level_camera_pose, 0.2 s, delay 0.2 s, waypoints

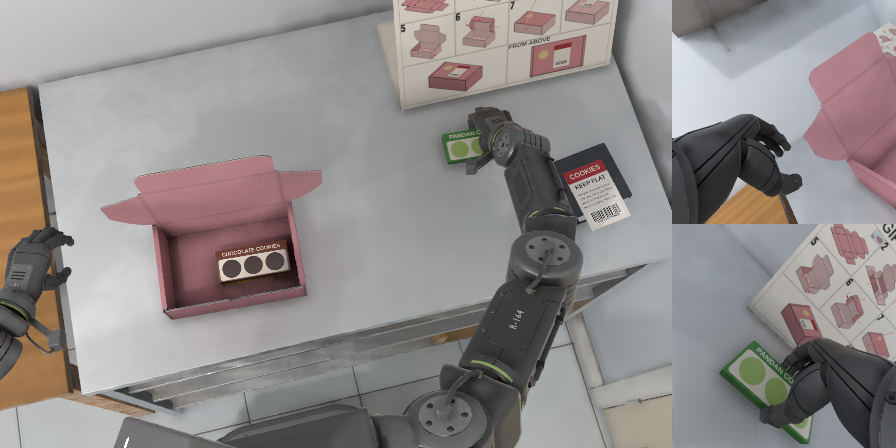R 266 1370 578, 0 100 0, -23 0 97, 52, tips 13 5 105, 17 70 105, 3 70 105, -10 70 102, -23 67 92. L -411 1173 304, 22 89 41, -2 42 -91, 32, tips 12 -17 105, 18 -61 105, 3 -62 105, -10 -62 102, -23 -64 92. Base. Camera 1402, 0 96 29, 100 0 0
R566843394500600500477500597052t500500500i500500500m500500500r500500500l500500500 L397793326522589541498542409032t500500500i500500500m500500500r500500500l500500500 B500500500

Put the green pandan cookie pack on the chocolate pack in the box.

R566838394500600500476500597037t500513500i500493499m500496499r500499500 L397789326523589540499541409032t500500499 B500501500
